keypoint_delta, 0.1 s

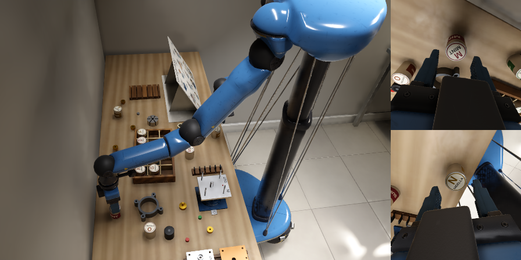R 161 1084 1134, 0 100 0, 76 0 65, 59. L -259 1083 673, 0 100 0, -37 0 93, 59. Base. Camera 2017, 3 71 71, 100 -5 0

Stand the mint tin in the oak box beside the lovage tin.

R500500500 L500502500499500500500500500
